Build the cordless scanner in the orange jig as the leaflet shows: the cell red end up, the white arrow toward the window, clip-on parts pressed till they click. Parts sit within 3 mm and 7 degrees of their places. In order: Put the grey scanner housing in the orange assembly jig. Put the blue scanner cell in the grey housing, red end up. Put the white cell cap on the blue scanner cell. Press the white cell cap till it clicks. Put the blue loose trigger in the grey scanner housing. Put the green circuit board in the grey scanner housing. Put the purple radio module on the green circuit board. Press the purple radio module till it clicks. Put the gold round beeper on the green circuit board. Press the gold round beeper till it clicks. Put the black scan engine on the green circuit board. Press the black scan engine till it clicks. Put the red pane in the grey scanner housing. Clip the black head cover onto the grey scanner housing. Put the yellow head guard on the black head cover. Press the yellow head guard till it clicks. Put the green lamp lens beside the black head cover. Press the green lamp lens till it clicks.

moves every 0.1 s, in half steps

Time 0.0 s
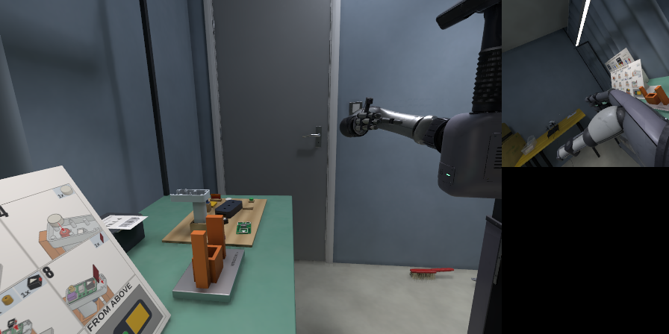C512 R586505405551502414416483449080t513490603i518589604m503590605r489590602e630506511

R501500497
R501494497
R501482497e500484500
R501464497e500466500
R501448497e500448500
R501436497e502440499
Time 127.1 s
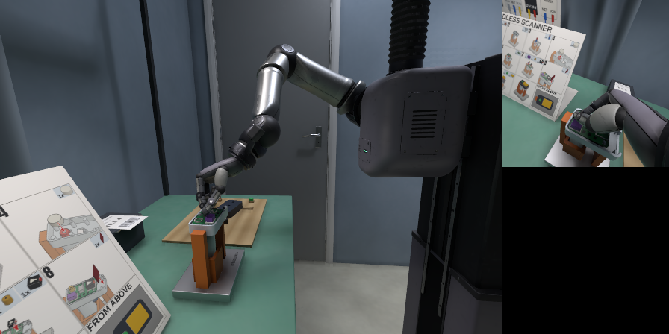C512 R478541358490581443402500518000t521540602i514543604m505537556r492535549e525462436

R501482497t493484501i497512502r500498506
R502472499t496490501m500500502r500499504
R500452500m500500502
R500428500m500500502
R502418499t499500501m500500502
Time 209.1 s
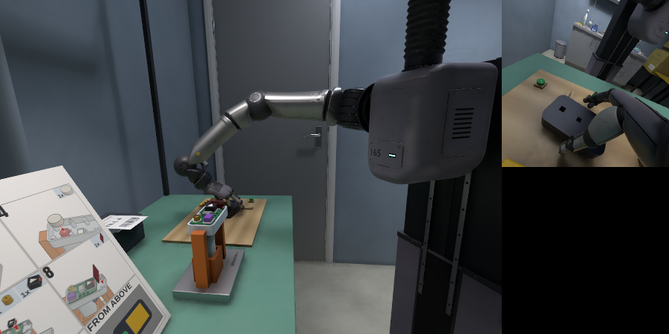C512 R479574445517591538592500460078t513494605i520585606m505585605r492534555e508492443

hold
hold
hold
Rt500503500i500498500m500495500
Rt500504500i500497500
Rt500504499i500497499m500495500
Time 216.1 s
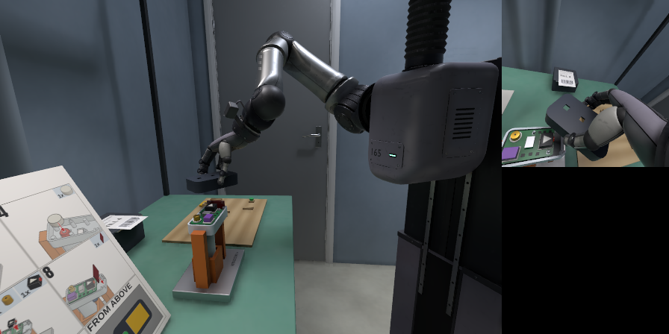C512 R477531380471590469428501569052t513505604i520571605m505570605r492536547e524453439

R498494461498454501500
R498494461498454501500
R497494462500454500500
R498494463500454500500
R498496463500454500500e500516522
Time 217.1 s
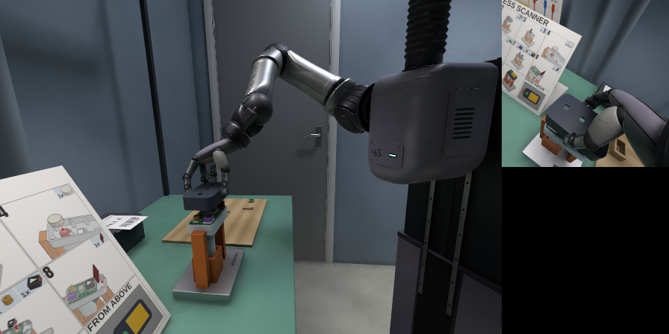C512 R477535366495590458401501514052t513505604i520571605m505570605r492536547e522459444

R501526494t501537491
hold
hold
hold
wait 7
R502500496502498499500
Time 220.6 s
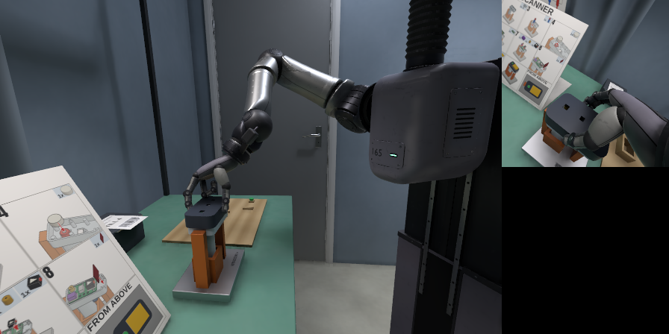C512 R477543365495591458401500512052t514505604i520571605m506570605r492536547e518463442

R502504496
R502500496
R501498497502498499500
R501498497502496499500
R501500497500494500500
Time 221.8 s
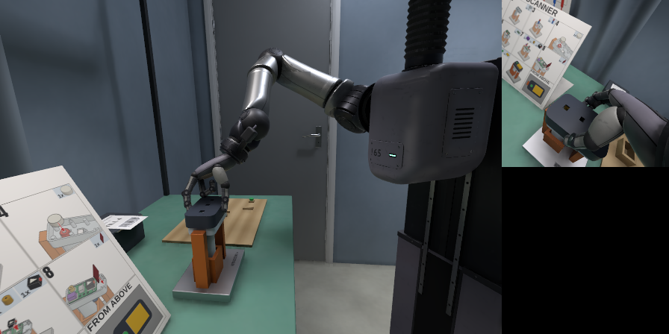C512 R476542365497591458400501508054t513504604i520571605m505571605r492536547e518462442

Rt500498500i500502500m500502500
Rt500498500i500503500m500503500
Rt500497500i500503500m500503500
Rt500492499i500508500m500508500r500499503
Rt500495500i500505500m500506500r500498505
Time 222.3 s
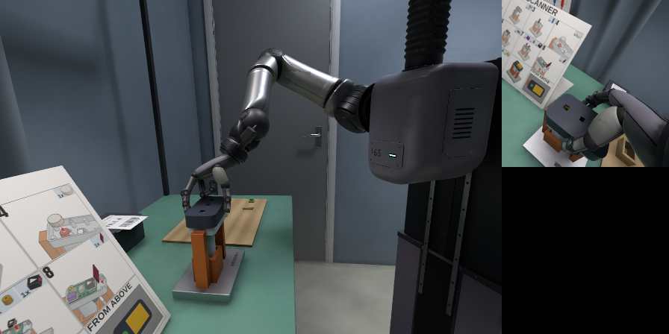C512 R476543365498591458400501508068t513497604i520579605m505578605r492535548e519462443

Rt500499500r500498507
hold
Rt500502500r500500504
hold
Rt500501500
R501496497
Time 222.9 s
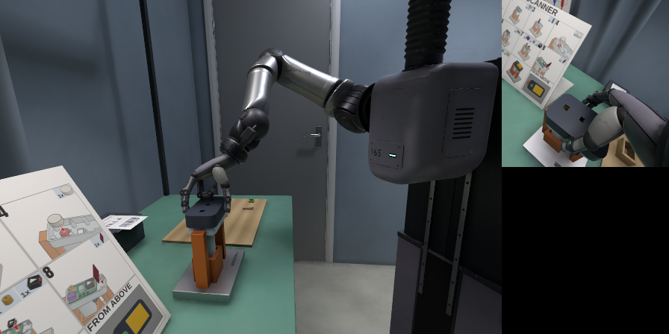C512 R476543365498591458400501508068t513499604i520579605m505579605r492534555e519462443

R501492497
R501478497
R503464498e516484506
R503456498
R503456498
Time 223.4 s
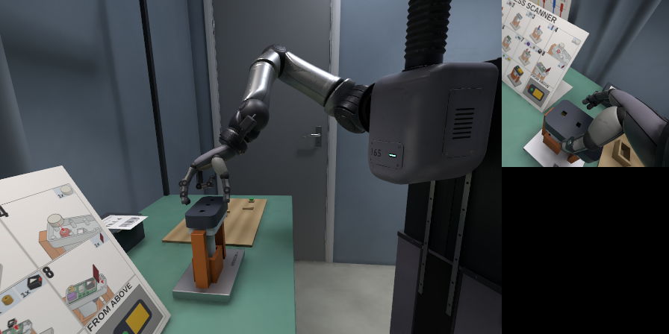C512 R476537365498591458400501508068t513499604i520579605m505579605r492534555e521460443

R502468499
hold
hold
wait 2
Ri499501500m500498500
Rt500497500i498504500m499484496
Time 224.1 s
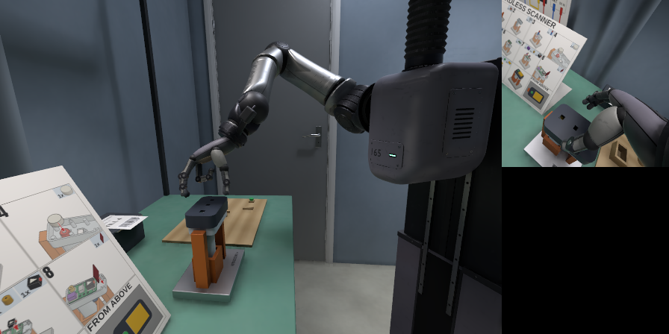C512 R476534365498591458400501508068t513499604i520580605m505579605r492534555e523458444

Rt500494500i495507499m499468483
Rt500492499i494507498m500463465
Rt500494499i495505499m500476466
Rm501490479
hold
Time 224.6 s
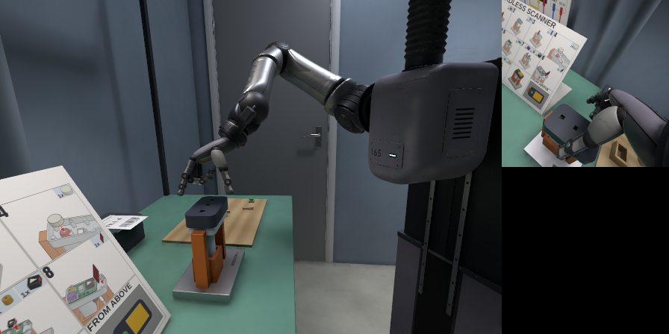C512 R476534365498591458400501508061t513490603i513589604m505538567r492534555e523458444

Rm500499495
Rt500504501i500498501
R501492502t500509501i500496501
R500484507503500501500i500496501
R495484532506502501500i500494501
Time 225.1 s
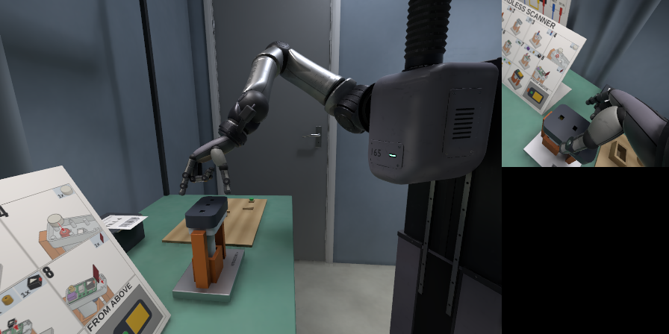C512 R476533366498591458400501508051t513497604i513585605m505537563r492534555e524457444

R491492563510504501500t500506501i500492502
R484506594513506499500t500501500i500499500
R480512613515506497500t500506501i500495501e542520568
R478516621516506499500t500515500i500486501m500500497r500500498
R478516624516506499500t501523499i501477500
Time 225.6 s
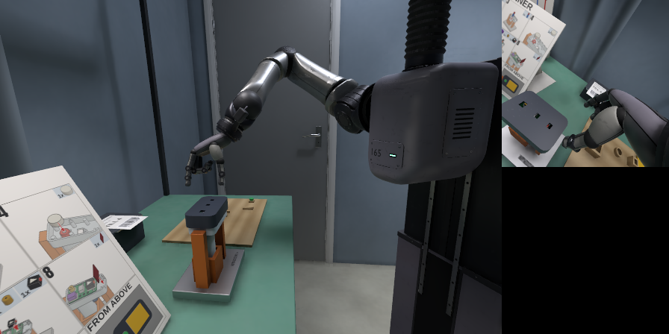C512 R473534385497594466401501512037t513506605i513575607m505537562r492534555e531459456

R478518624518506498500t500493499i500505498m501500500r500500499
R478518624518508498500m500500502r500500502
R478518624518508498500r500500502
R478518624518508498500m500500501e542526542
R478516624517506496500i500501500e538520533
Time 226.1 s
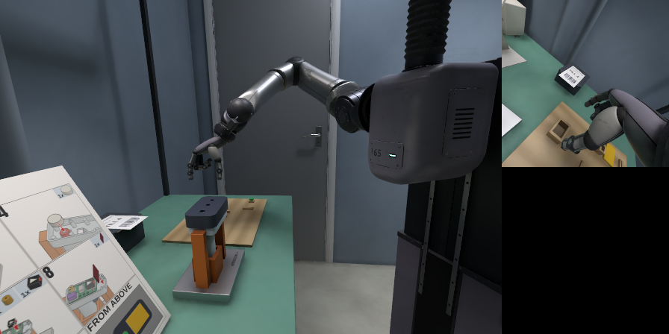C512 R467538413497598478401500517046t513500604i513579605m505537562r492534555e541465467

R478518624517506496500e527484504
R478516624517506496500e516454477
R478516624518508498500e501438457
R478520624518508498500e483444449
R477530622518508498500e466456444
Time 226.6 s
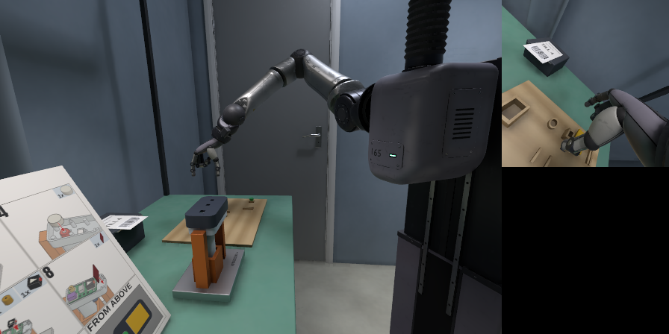C512 R462542440498599490402501521047t513499604i513579605m505537562r492534556e544457464

R479550611515506497500e456488464
R481572596515506497500e456530498
R487590568e466568532
R493600545506504498500e476588547
R497586521e485582543
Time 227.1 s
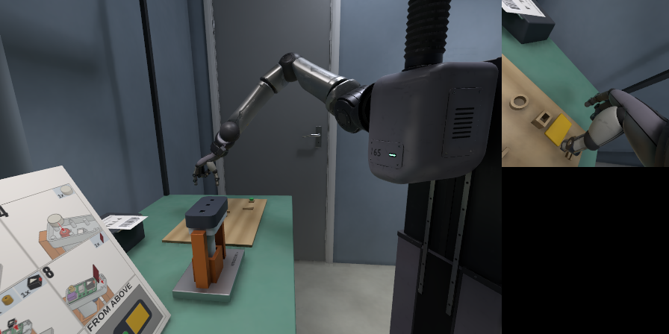C512 R458558460500600499403501525046t513499604i513579605m505537562r492534556e536463463

R500562507503502501500
R500534500
hold
hold
hold
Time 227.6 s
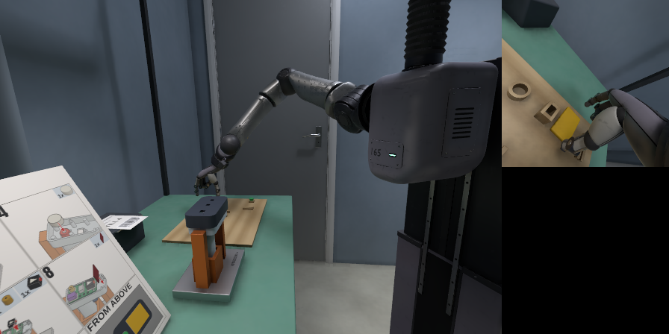C512 R458567461500600500403500526046t513499604i513579605m505537562r492534556e535472467

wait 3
R502506499
R502516499
R500530500
R500540500
R501540502
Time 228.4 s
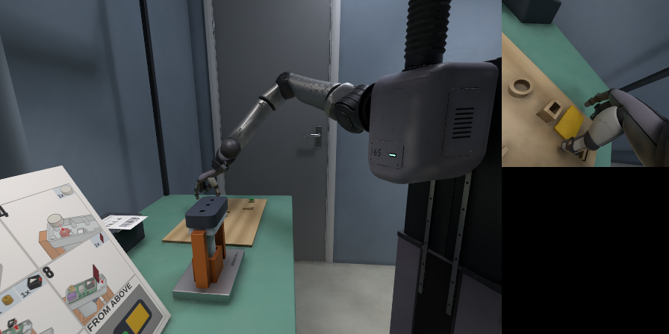C512 R458571461500600500403500526046t513499604i513579605m505537562r492534556e534476469

R503530501
R503516501
hold
hold
hold
Rt500505500i500495500
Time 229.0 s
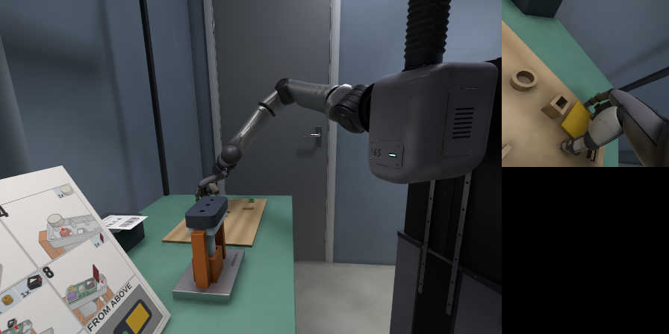C512 R458575462500600500403500526046t513499604i513579605m505537562r492534556e534479470

Rt500506500i500494500
Rt500506500i500494500
Rt500505500i500494500
Rt500505500i500494500
Rt500501500i500498500
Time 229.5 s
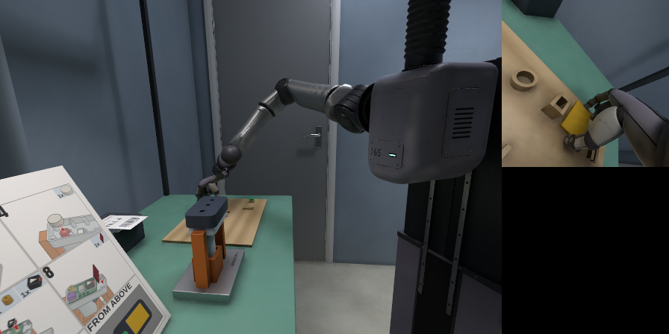C512 R458575461500600500403500526036t513505604i513571605m505537562r492534556e534479470

Rt500504500i500495500
Rt500510500i500490500m500500498r500500498
Rt501514500i501486499m500500497
Ri501487499r500500497
Rt501515499i501486499m500500497
Rr500500498
Rm500500497r500500498
hold
Rt500514499m500500497r500500498
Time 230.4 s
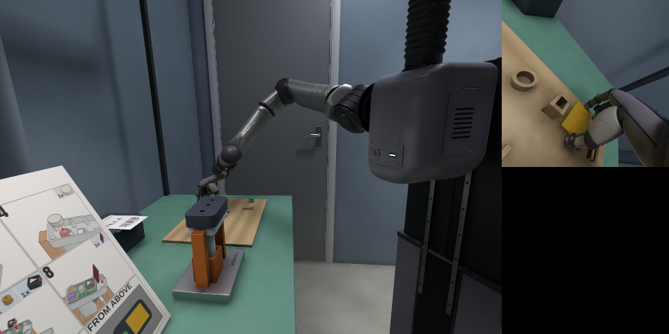C512 R458575461500600500403500526034t513507605i512570605m505537556r492534551e534479470

R501494497
R501484497m500500498r500500498
R501460497e507470493
R501434494e512446485
R504404488500504500500m500501499r500501499e515418471
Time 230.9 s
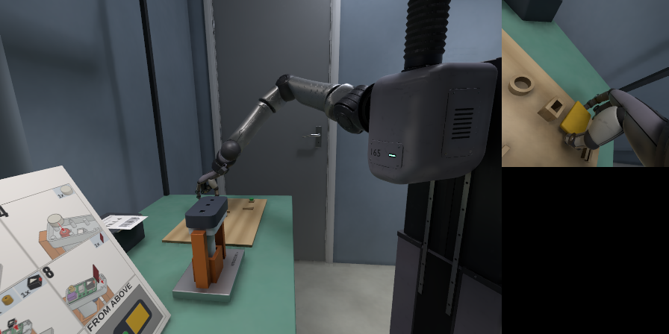C512 R458570461500600500403500526034t512507605i512570605m505537554r492534549e535475469

R506384477500510500500e518400458
R509378459500518500500e522398450
R514384441502528499500e520410446
R518402421502536499500r500501499
R521420408502542499500
